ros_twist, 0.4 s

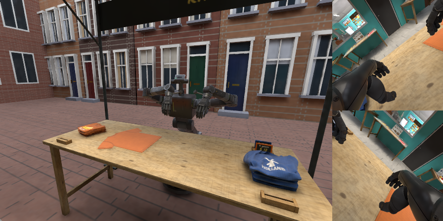R 553 106 252, 7 5 -100, 95 29 9, 55, tips 14 12 124, 21 82 125, 4 82 125, -13 83 121, -28 85 109. L 518 344 253, 8 -7 -99, -100 2 -8, 56, tips 15 -12 124, 21 -82 126, 4 -82 125, -12 -83 122, -28 -85 110. Base. Camera 1606 643 545, -86 -46 -22, -47 88 0

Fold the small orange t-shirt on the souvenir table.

right_twist: {linear: {x: 0.000, y: -0.001, z: 0.000}, angular: {x: 0.00, y: 0.00, z: 0.00}}
right_gripper: {position: 0.056}
right_thumb: {thumb_x: 0.000, thumb_y: 0.000, thumb_z: 0.000}
right_index: {index_x: 0.000, index_y: 0.000, index_z: 0.000}
right_middle: {middle_x: 0.000, middle_y: 0.000, middle_z: 0.000}
right_ring: {ring_x: 0.000, ring_y: 0.000, ring_z: 0.000}
right_little: {little_x: 0.000, little_y: 0.000, little_z: 0.000}
left_twist: {linear: {x: 0.000, y: -0.001, z: 0.000}, angular: {x: 0.00, y: 0.00, z: 0.00}}
left_gripper: {position: 0.056}
left_thumb: {thumb_x: 0.000, thumb_y: 0.000, thumb_z: 0.000}
left_index: {index_x: 0.000, index_y: 0.000, index_z: 0.000}
left_middle: {middle_x: 0.000, middle_y: 0.000, middle_z: 0.000}
left_ring: {ring_x: 0.000, ring_y: 0.000, ring_z: 0.000}
left_little: {little_x: 0.000, little_y: 0.000, little_z: 0.000}
cmd_vel: {linear: {x: -0.007, y: -0.282}, angular: {z: 0.046}}
